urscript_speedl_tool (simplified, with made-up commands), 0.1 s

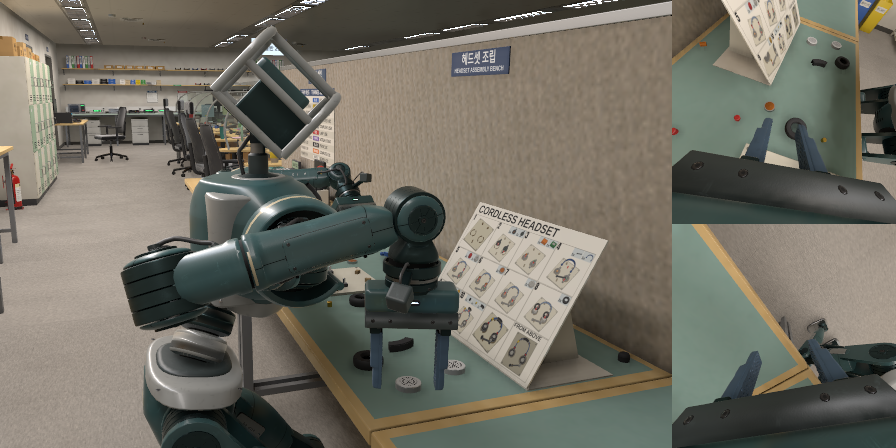R 91 348 718, -1 100 0, -100 -1 4, 66. L 80 363 1556, 33 67 -66, -89 -1 -45, 33. Base. Camera 517, 0 21 98, 100 0 0

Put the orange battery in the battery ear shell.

right: speedl(in_tool([0.000, 0.000, 0.000, 0.00, 0.00, 0.00]), a=5)
right: rq_move(103)
left: speedl(in_tool([0.115, -0.209, 0.144, 0.23, 0.07, -0.21]), a=5)
left: rq_move(179)
set_base([0.000, 0.000, 0.00])
